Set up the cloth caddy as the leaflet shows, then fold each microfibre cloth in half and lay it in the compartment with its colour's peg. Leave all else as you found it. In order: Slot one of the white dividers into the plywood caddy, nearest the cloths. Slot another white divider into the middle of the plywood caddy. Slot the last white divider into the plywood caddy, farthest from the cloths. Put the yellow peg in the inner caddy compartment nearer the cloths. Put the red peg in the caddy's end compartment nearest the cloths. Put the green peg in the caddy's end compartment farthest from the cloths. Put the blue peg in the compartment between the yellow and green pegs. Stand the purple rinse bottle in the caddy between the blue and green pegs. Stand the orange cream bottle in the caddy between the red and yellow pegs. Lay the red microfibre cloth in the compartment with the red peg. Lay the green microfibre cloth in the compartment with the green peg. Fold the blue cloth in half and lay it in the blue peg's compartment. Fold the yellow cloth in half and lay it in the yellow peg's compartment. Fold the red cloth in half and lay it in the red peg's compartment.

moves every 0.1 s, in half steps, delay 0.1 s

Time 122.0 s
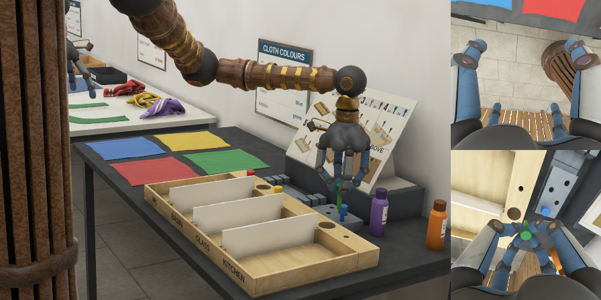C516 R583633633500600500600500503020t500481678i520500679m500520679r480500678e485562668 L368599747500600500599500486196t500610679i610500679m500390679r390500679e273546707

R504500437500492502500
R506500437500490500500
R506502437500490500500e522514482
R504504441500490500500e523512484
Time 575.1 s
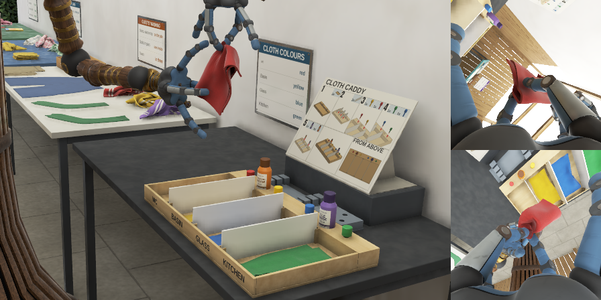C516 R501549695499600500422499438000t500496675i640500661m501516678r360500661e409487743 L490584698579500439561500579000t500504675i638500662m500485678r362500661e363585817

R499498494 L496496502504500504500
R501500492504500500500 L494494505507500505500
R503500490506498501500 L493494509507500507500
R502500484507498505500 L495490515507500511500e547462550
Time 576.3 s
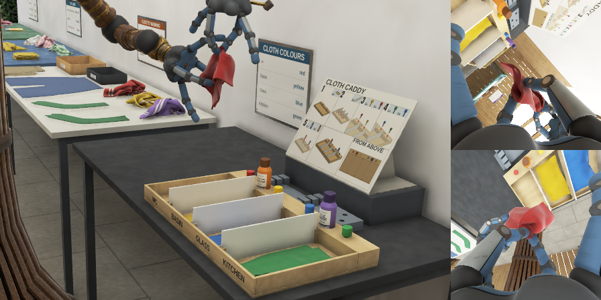C516 R500552687487598516425501434000t500496675i640500661m501516678r360500661e421482734 L493579710575535443560500580000t500505675i638500662m500486678r362500661e396555843

R487504487509498509500e524474476 L515478515516500519500
R491508491511498509500e526482473 L511480513514500519500
R493506489509496509500e529482469 L505480512514500517500
R495508490509496509500e529482467 L503478510514500517500
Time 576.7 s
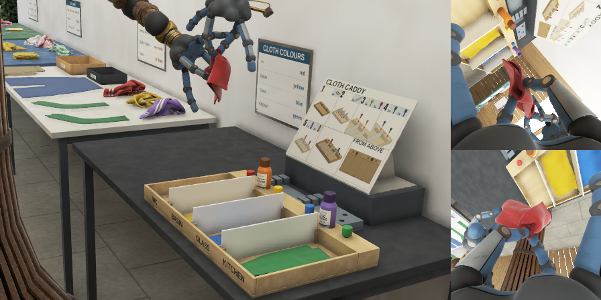C516 R497553685480595523426500432000t500496675i640500661m501516678r360500661e425476729 L496575714569551448560500580000t500505675i638500662m500486678r362500661e414533848

R497508492509496507500e531484465 L501478508514500519500
R499508492509496509500e529490465 L501478508516500519500
R499506494509496509500e531490463 L501478508516500519500
R499510494511496509500e530492461 L501478506514500519500
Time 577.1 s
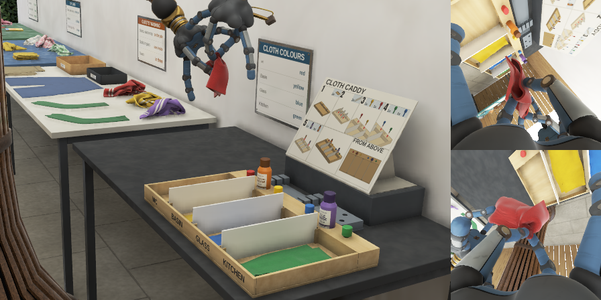C516 R497555685472592528429500430000t500496675i640500661m501516678r360500661e431472723 L496571716561565454560500580000t500505675i638500662m500486678r362500661e425514848

R499510494511496509500e530492459 L501478506514500517500
R499510494509496509500e526494461 L499478506514500519500
R500508496509498507500e528500461 L501478506514500519500
R500510498509498509500e528504459 L500478504514500519500
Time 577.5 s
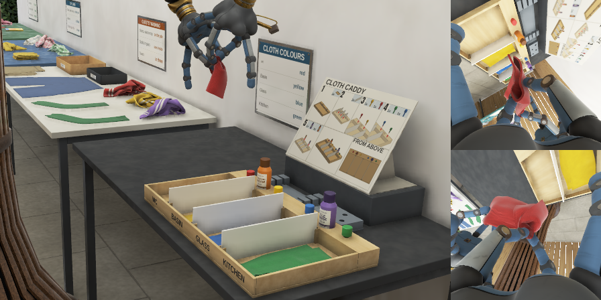C516 R498558684464587534431500428000t500496675i640500661m501516678r360500661e436469715 L497567718551577462560500580000t500505675i638500662m500486678r362500661e434496844

R500512498509496509500e528504457 L500478502514500519500
R500510498509496507500e524504461 L500478502514500517500
R500508498507498507500e526504459 L498480502512500515500
R500506498505498506500e523502464 L498484500509500511500
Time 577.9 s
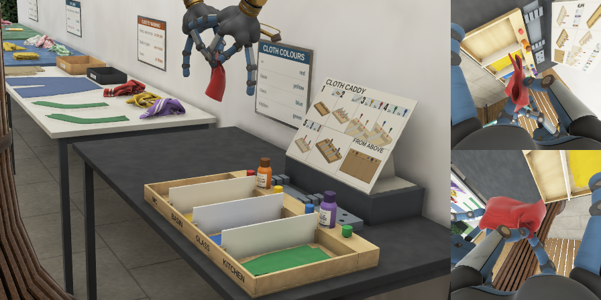C516 R498560685458582539433500426000t500496675i640500661m501516678r360500661e441469708 L497563720540587470560500580000t500505675i638500662m500486678r362500661e439481838

R500504500504498504500 L498488500509500509500
R498502500504498504500e514506475 L496490500505500508500
L498492498502500504500
R498498496
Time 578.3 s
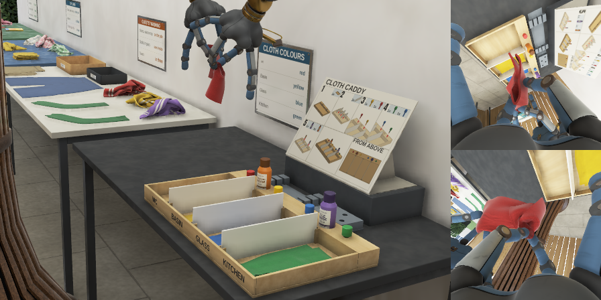C516 R498561685454579541434500425000t500497675i640500661m501516678r360500661e444468703 L497561720534591474560500580000t500505675i638500662m500486678r362500661e441475835

hold
hold
hold
hold
